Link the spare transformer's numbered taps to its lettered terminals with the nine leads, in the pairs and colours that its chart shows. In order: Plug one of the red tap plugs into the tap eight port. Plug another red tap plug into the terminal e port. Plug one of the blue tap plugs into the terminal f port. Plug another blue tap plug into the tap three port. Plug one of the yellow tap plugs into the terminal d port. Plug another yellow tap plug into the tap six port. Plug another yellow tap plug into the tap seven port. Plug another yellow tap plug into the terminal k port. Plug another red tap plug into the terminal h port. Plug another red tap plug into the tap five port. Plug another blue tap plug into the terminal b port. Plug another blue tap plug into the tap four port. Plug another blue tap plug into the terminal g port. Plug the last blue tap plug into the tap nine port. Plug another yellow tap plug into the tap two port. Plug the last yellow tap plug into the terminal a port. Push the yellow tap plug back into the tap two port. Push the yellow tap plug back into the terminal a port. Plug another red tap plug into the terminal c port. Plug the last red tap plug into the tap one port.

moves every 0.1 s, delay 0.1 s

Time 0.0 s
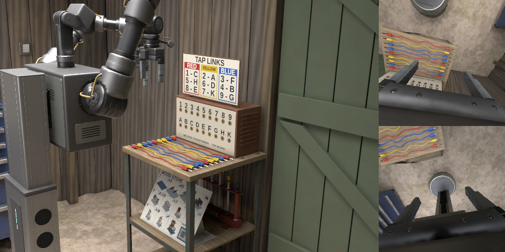C515 R463569685500600500565500424110e466485616 L438590787500600500435500576110e378514767

hold
R500498500 L500498500
R500494500e500494500 L500494500e500494500
R500488500e500488500 L500488500e500488500
R500482500e501481500 L500482500e500482501
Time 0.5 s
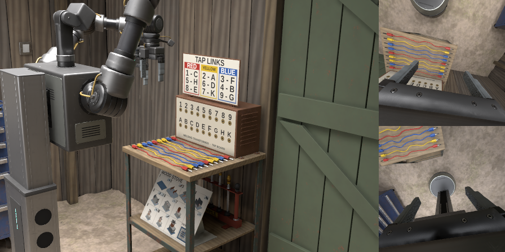C515 R464566685500600500565500424110e466483616 L438587787500600500435500576110e378511767

R499478499e500478500 L499478500e500479500
R499473499e498476499 L500473499e500475498
R500472500e497476498 L500472499e500475497
R500475500e499478499 L500475499e500477499
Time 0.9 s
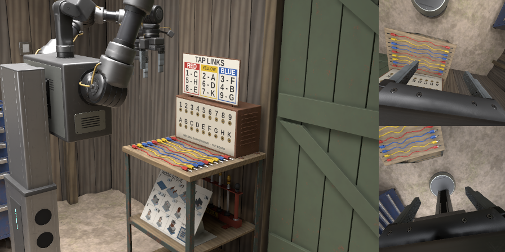C515 R463556685500600500565500424110e465473615 L438577787500600500435500576110e378502767

R500478500e500478500 L500477500e500478500
R500480500e501479501 L500480500e500479501
R501479500e500478500 L500479500e500478500
R500478500e500478500 L500479500e500478500
